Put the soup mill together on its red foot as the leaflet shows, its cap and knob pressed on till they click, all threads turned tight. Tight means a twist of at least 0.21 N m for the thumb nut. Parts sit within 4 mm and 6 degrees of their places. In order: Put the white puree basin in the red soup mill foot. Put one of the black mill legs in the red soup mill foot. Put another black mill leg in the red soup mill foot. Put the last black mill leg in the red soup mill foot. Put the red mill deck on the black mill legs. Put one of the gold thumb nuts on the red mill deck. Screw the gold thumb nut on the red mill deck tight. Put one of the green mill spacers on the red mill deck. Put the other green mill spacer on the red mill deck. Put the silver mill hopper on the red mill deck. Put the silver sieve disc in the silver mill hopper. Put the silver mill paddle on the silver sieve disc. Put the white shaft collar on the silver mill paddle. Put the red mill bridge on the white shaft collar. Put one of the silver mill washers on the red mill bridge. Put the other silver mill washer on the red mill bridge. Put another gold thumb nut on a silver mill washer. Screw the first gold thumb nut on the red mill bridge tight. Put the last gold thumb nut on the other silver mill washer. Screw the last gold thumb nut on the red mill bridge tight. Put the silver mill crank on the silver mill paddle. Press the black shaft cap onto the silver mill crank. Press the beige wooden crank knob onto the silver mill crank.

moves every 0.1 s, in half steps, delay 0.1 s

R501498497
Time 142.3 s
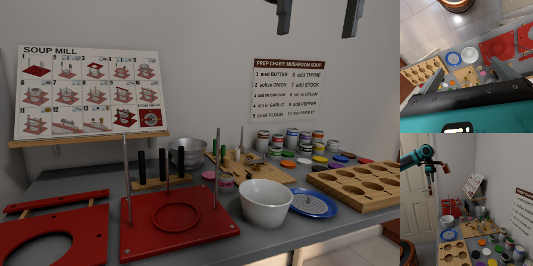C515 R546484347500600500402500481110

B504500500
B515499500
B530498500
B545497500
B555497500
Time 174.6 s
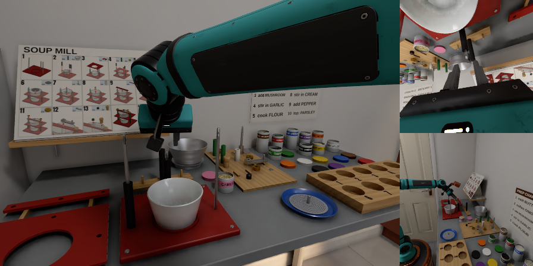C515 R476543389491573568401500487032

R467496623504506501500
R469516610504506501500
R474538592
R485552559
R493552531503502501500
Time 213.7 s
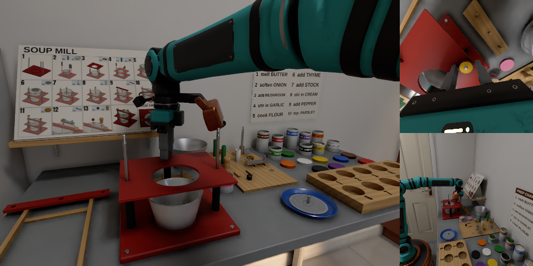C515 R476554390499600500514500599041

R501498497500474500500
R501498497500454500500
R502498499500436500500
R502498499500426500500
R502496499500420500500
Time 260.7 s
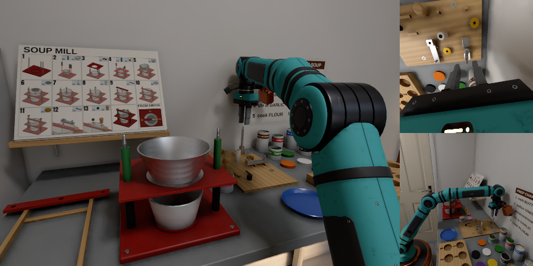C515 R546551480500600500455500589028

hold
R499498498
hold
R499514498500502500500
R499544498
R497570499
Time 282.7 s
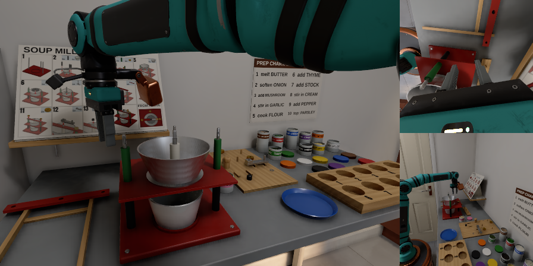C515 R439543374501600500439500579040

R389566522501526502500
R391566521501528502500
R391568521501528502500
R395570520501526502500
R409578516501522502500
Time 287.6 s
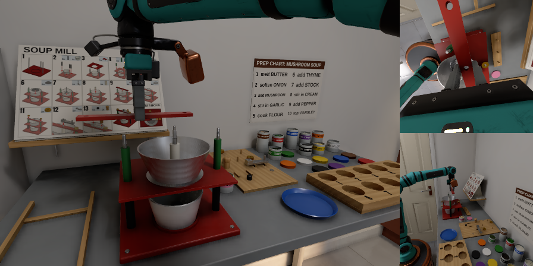C515 R470523368498600499466500594028

R588500481
R555522489
R525526494
R510516497
R503502497500500500500
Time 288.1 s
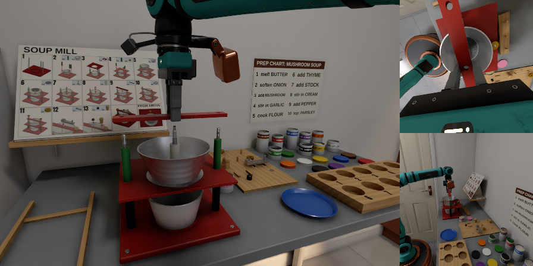C515 R485524365499600500467500594028

hold
hold
R501514497
R501528497
R501532497
R501522497
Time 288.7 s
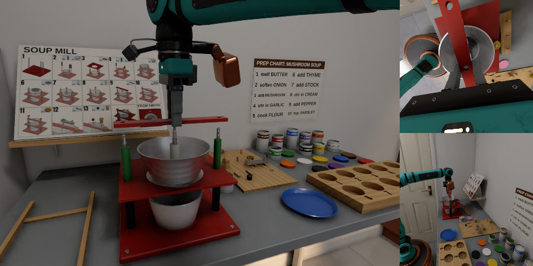C515 R485528365499600499467500594028

R501514497
R502510499
hold
hold
R501498497
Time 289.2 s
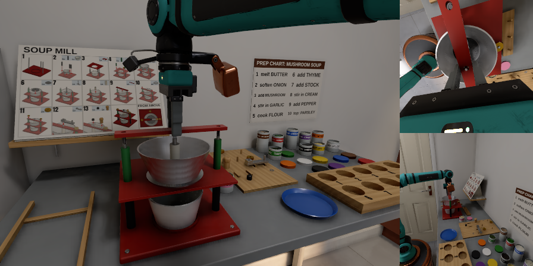C515 R485531365499600500467500594028

hold
hold
R501506497
R501516497
R501522497
R501518497
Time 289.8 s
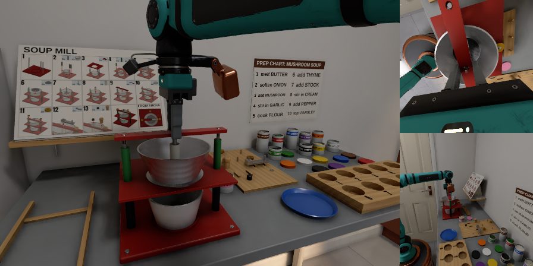C515 R485534365499600499467500594028

hold
hold
hold
R503506497
R504512499
R504512499
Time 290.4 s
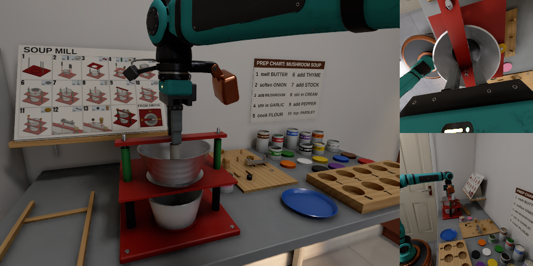C515 R485536365499600499467500594028

hold
hold
R504498499
R504492499
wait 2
R501502497
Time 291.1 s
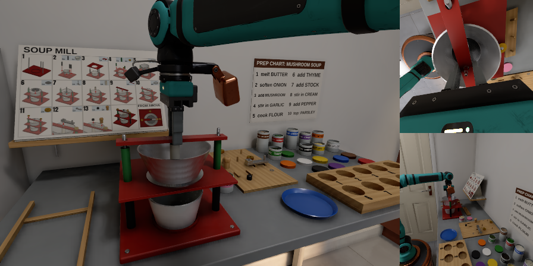C515 R485536365499600500467500594028

R501508497
R502510499
R502506499
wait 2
R499496498499500498500
R499490498501500496500
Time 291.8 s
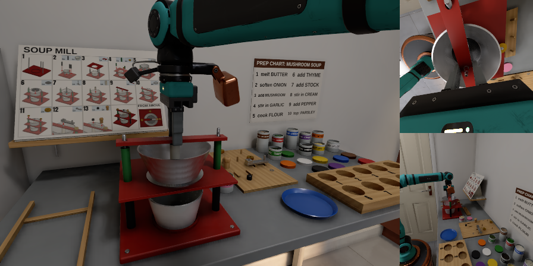C515 R485536365499600500467500594028

R499488498
R501492496
R501502497
R502512499
R502510499
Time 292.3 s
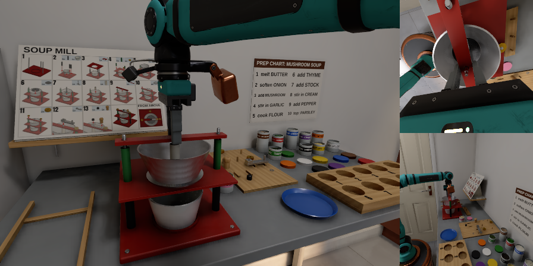C515 R485536365501600500467500594028

hold
R501500497
hold
hold
R501498497501500502510
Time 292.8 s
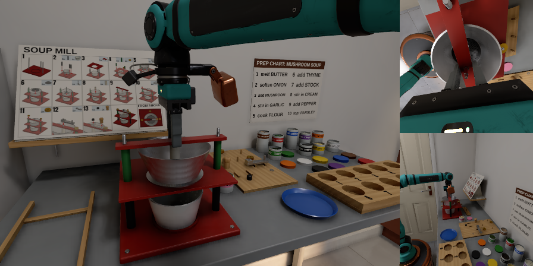C515 R485537365502600500467500594028

hold
hold
hold
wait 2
R502466499
R503432501
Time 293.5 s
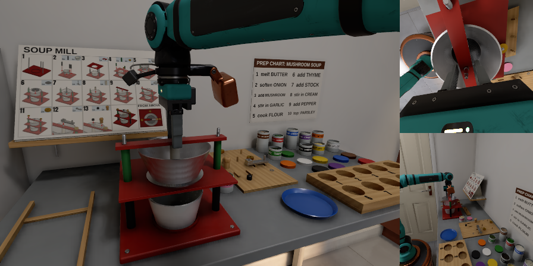C515 R485537365501600500467500594038

R506400513
R512398532
R522444564
R532500595498500501487
R537546612
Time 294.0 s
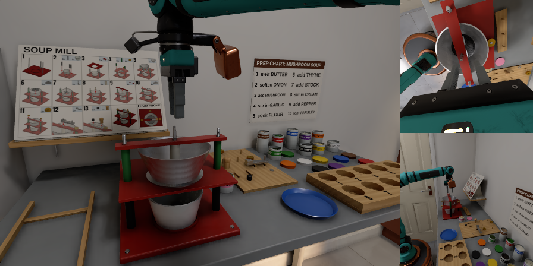C515 R486521370501600501467500594038

R539566618500500500500
R539570613
R539570613
R539570613
R539570613
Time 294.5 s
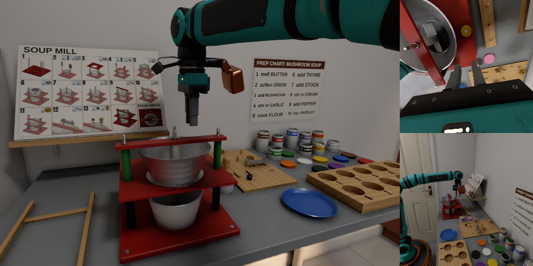C515 R495535397500600500467501594025

R540572615502498499500
R540572615
R538572616
R538570614
R538572614501500502500
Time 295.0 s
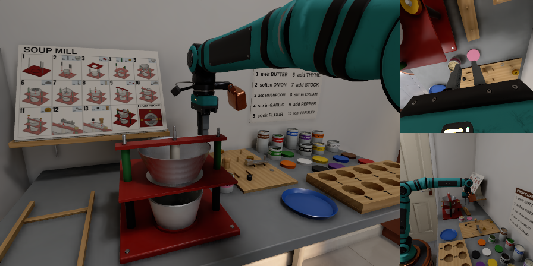C515 R503551422501600500466500594025

R538570614
R538572614
R538570614
R537568612
R537566606502498499500
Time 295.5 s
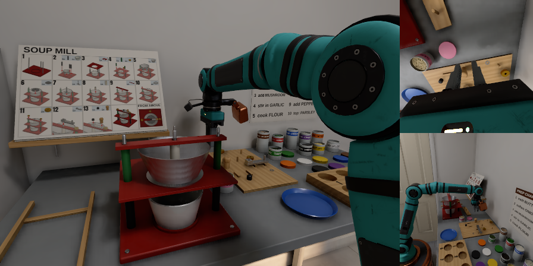C515 R510566447500600499466501594025

R529562585
R521552561
R512532532
hold
hold
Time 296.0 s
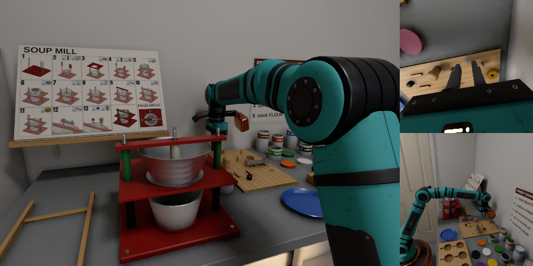C515 R515578462500600500465500594025

hold
hold
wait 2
R499518498
R499538498
R497546499
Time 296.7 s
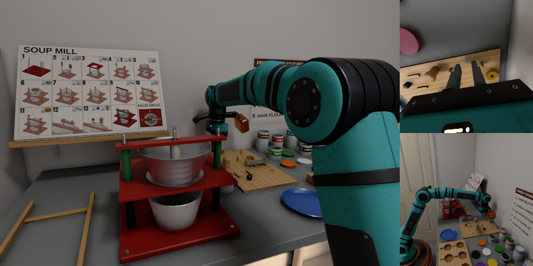C515 R515580462500600500465500594025

R500536500
R499520498
hold
hold
R499500498500500500497
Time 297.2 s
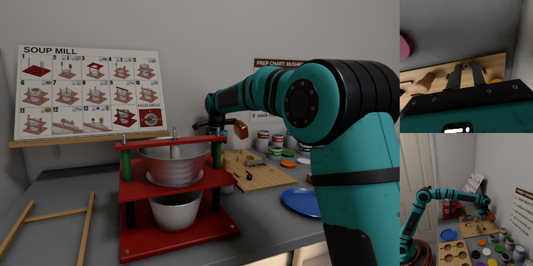C515 R515586462500600500465500594025

hold
R501500497500500500497
hold
R501500497500500500497
hold
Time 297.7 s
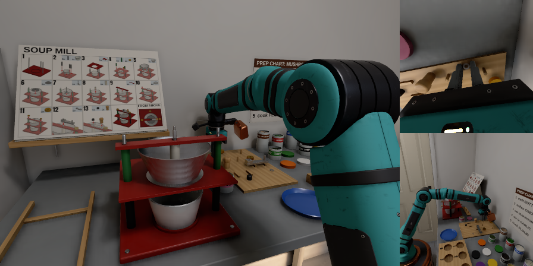C515 R515586462500600500465500594016

R499500498500500500497
hold
hold
hold
R501472491500500500495
R500442479
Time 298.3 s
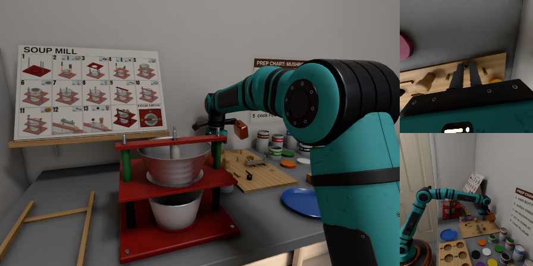C515 R515585462500600500465500594014

R497418451
R496412420
R494418399
R493420389
R493424389
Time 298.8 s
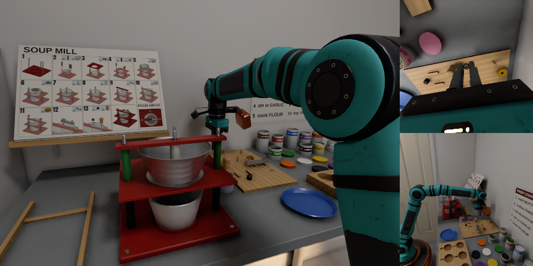C515 R514568446500600500465500594014

R493426389
R495424389
R494424387
R494424387
R492424387
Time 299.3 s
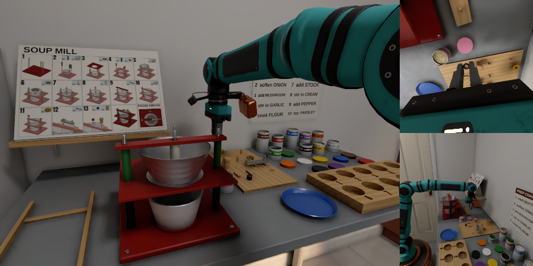C515 R513553423500600500465500594014

R493426389
R495424389
R495424389
R492424387
R493424389
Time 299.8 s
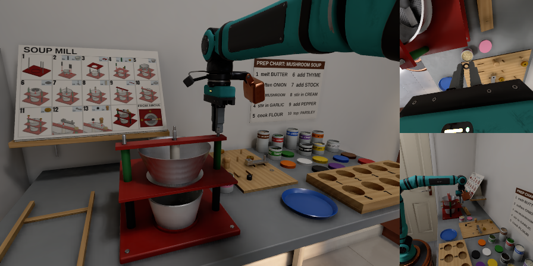C515 R511538401500600500465500594014

R493426389
R495428390
R495438397
R497472421
R497506449
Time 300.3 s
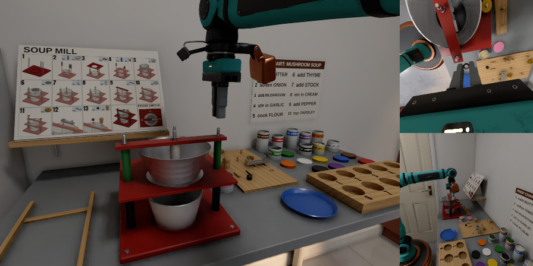C515 R510523377500600501465499594014

R499520475
hold
R501502496
hold
hold
R501510497
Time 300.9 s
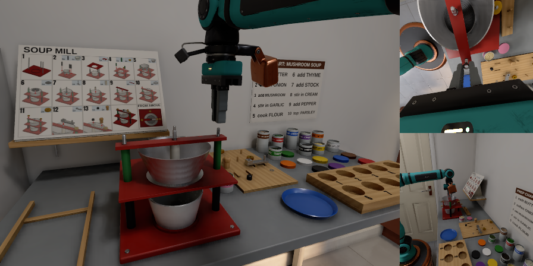C515 R510526374500600500465500594014

R501522497
R503526497
R503520497
R501510497
hold
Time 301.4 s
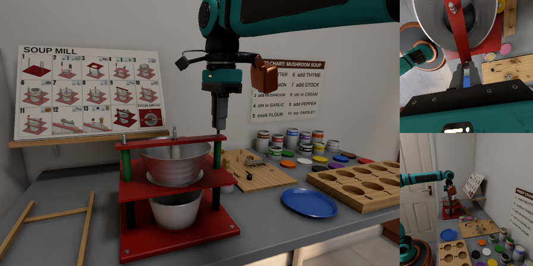C515 R510530374500600500465500594014

R501502497
hold
hold
R501508497
R501518497
R501524497
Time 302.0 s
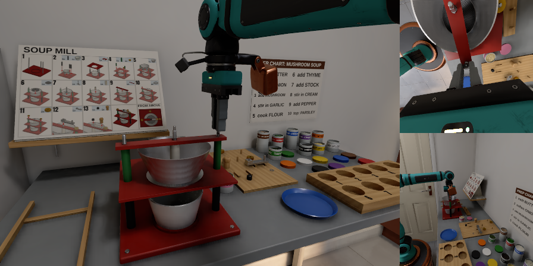C515 R510532374500600500465500594014

R501518497
R501510497
hold
hold
R501500497500500500510
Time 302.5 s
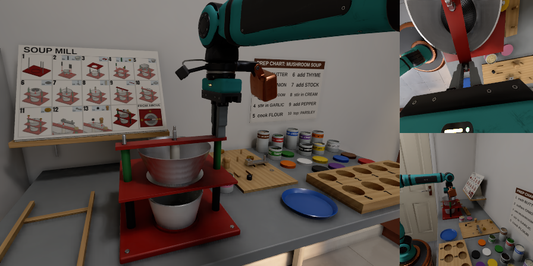C515 R510535374500600500465500594014

hold
hold
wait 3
R502468499
R506444505
R528450529
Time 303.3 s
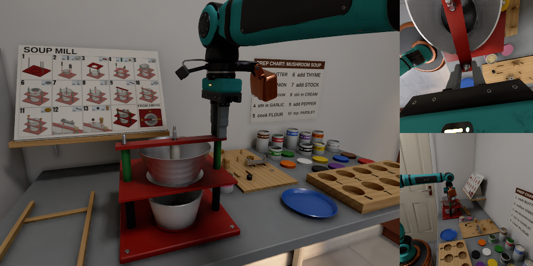C515 R510533374500600500465500594024

R553488555
R574532577
R581558586
R584568587
R583572585
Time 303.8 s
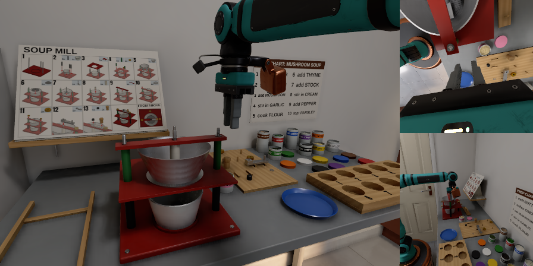C515 R520533385500600500465500594024

R581572586
R581572586
R582572588
R584572587
R582574588
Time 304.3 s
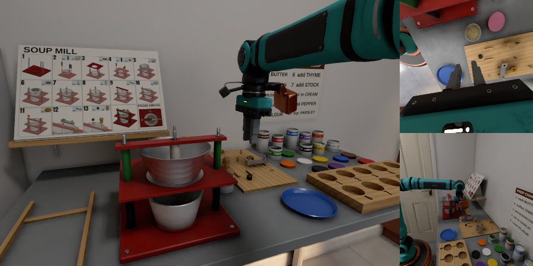C515 R537549404499600499465500594024

R581574586
R581574586
R581572586
R579570586
R576568581
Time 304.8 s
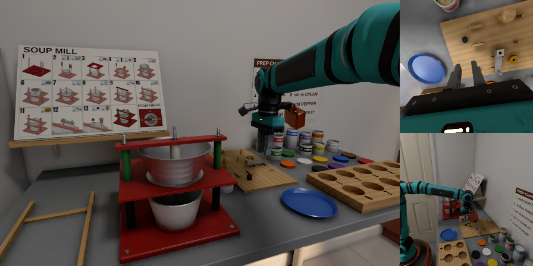C515 R556566425499600499465500594024

R562562564
R543552545
R522532524
hold
hold
